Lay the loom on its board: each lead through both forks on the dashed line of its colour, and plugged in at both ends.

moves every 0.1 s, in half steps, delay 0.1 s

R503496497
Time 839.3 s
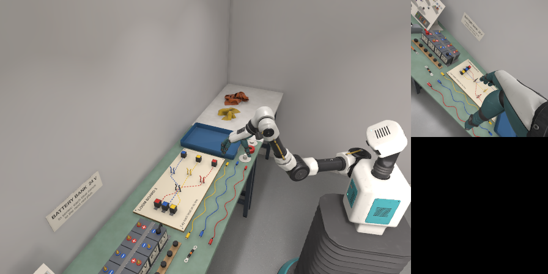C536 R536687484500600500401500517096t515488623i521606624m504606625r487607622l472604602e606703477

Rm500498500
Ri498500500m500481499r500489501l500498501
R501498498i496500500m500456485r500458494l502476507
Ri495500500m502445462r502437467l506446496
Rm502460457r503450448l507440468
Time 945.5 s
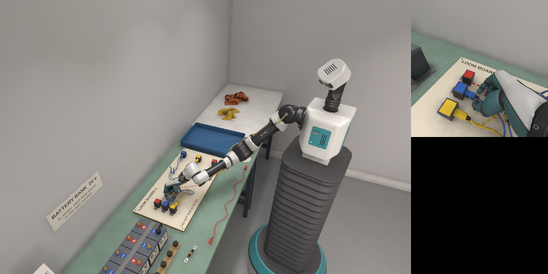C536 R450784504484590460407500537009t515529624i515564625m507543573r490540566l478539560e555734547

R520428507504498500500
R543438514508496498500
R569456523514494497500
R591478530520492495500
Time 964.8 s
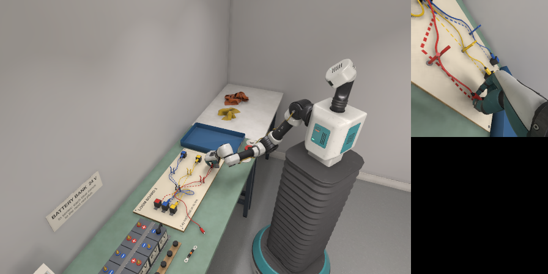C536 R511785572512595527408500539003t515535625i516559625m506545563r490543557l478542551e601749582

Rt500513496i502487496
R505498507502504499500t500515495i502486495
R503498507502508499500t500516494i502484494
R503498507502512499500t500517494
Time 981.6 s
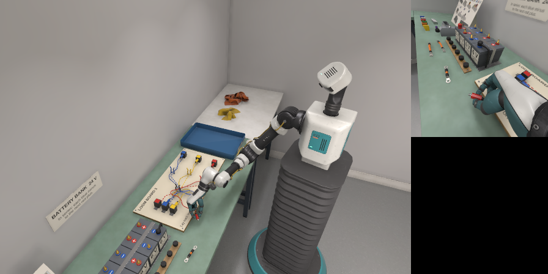C536 R488779472510590458403500477003t515535624i516560625m507545564r490542557l478542552e567745553

R482494539500540500500
R482496541500540500500
R482494539500540500500
R482496539500540500500
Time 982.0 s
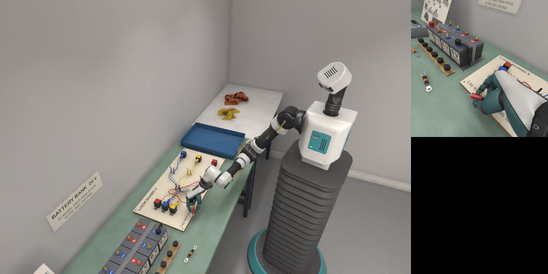C536 R483779480497590456400500507003t515535624i516560625m507545564r490542557l478542552e568745555

R480496541502540500500
R474496543502538500500
R460494546500536502500
R447496551500534502500
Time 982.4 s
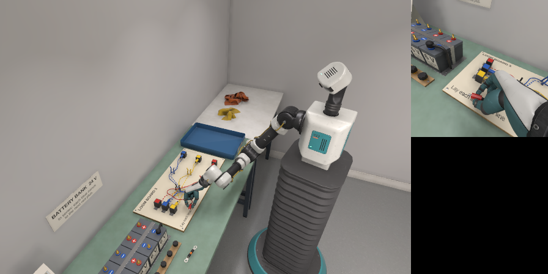C536 R477778489486590458405500532003t515535624i516560625m507545564r490542557l478542552e568744556

R433496552500524500500
R422496550498514500500t502507498r500501499
R418496546498508502500
R418498546t502509497i501492497
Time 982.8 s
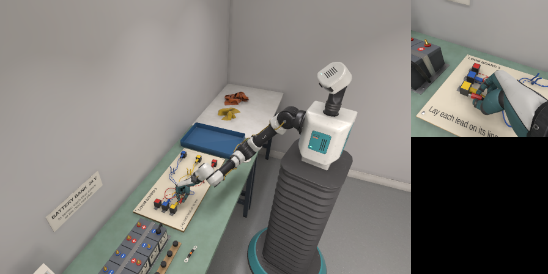C536 R463778498482589459409500541003t516535624i516560625m507545564r490542557l478542552e560739556

R418496542498502502500t502511497i501490497m500500499l500500499
R418494542498502502500t502512496i502488496
R420496542t502514495i502487495
R428500540500502502500t502515495i503485495
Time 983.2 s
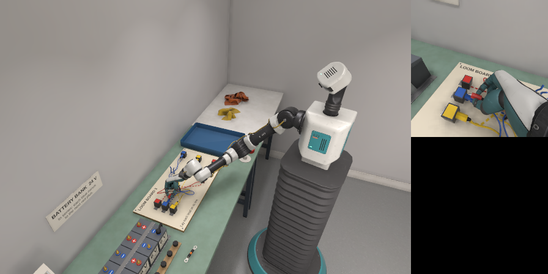C536 R445779507481589458409500542002t516535624i516559625m507545563r490543556l478542551e552733552

R447512527500502502500t502516494i503484494
R471524514
R490530501
R500524492t501513496i501487495
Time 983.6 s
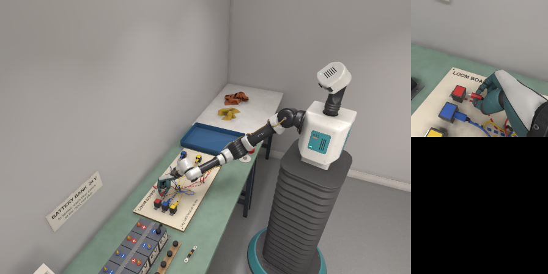C536 R438784510480589458409500542002t517536624i517560625m507545563r490543556l478542551e548730544

R504512492t501507498i500492497r500501499
R504502496t501506499i500493498r500501500
Ri500494498
Rt501507498
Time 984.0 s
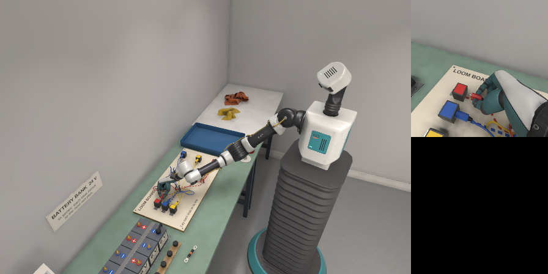C536 R438785509480589458410500543003t516534625i516560625m507545563r490543556l478542551e548730541

Rl501500501
hold
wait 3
R506494500
hold
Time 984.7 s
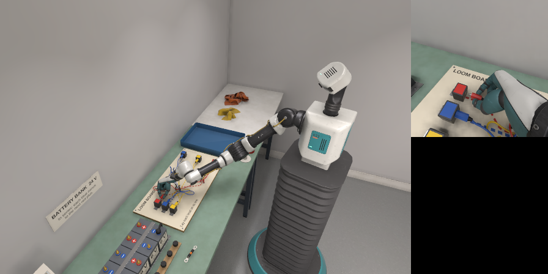C536 R438785509480589458410500543003t516535624i516560625m507545563r490543556l478542552e548731542

hold
R504494502
hold
hold
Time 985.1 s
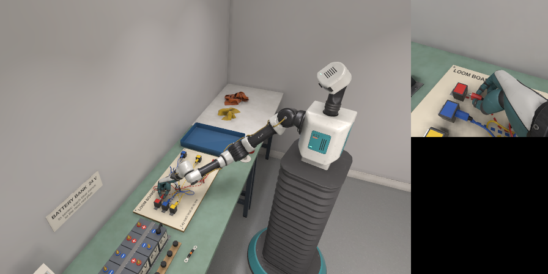C536 R439785509480589459409500543003t516535624i516560625m507545563r490543556l478542552e548731542

R502494500498498500500
R500494500498496500500
R498494500496494502500
hold
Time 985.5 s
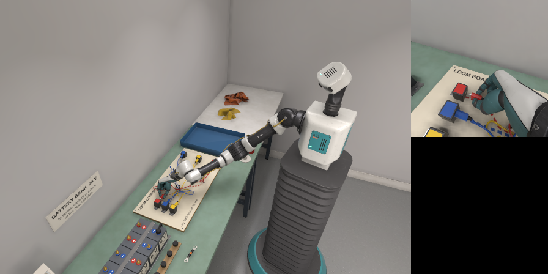C536 R438785509481588457409500541003t516535624i516560625m507545563r490543556l478542552e548730542

R500496498498496502500
R502496496
R502494494
R502494494
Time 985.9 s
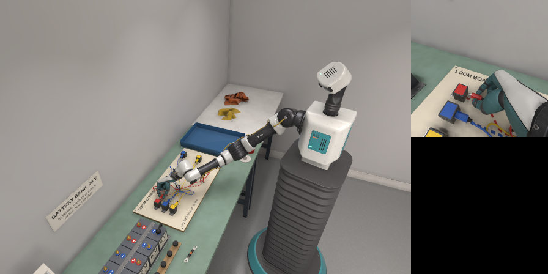C536 R438785508481588456408500539003t516535624i516560625m507545563r490543556l478542552e548730542

R502496494t500507498i501493498m500500501r500499500
R502496494
hold
R502494496
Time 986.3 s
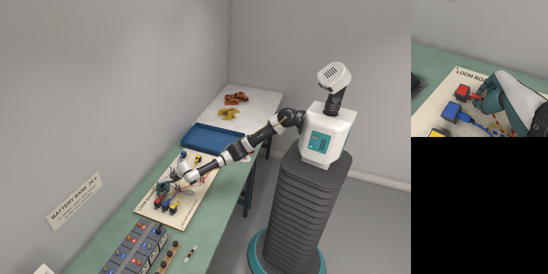C536 R437785507481588456408500539003t516535624i516560625m507545564r490543557l478542552e547730540

R504496496
R504496494
R504496494
R502494494i501492498
